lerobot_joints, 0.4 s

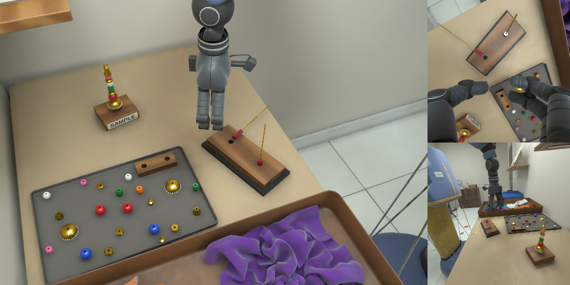R joints 112 40 -119 115 -68 10 87, 695 -204 166, -1 4 -100, 25 97 3, 34, tips 0 -29 159, 15 27 160, -15 27 160. Torso joints 705. Base. Camera 787 453 820, -9 -66 -75, -99 13 1
{"j1.pos": 112.3, "j2.pos": 39.7, "j3.pos": -119.2, "j4.pos": 114.6, "j5.pos": -68.2, "j6.pos": 10.4, "j7.pos": 86.8, "grip.pos": 23, "thumb_x.pos": 0.0, "thumb_y.pos": -29.4, "thumb_z.pos": 158.7, "index_x.pos": 15.2, "index_y.pos": 27.4, "index_z.pos": 159.7, "middle_x.pos": -15.2, "middle_y.pos": 27.4, "middle_z.pos": 160.0, "t1.pos": 704.6, "forward.pos": 0.0, "left.pos": 0.0, "turn_left.pos": 0.0}

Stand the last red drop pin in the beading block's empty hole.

{"j1.pos": 106.5, "j2.pos": 33.5, "j3.pos": -118.4, "j4.pos": 106.0, "j5.pos": -67.0, "j6.pos": 8.0, "j7.pos": 101.2, "grip.pos": 22, "thumb_x.pos": 0.0, "thumb_y.pos": -29.3, "thumb_z.pos": 158.3, "index_x.pos": 15.2, "index_y.pos": 27.6, "index_z.pos": 159.6, "middle_x.pos": -15.2, "middle_y.pos": 27.6, "middle_z.pos": 160.1, "t1.pos": 703.7, "forward.pos": 0.0, "left.pos": 0.0, "turn_left.pos": 0.0}
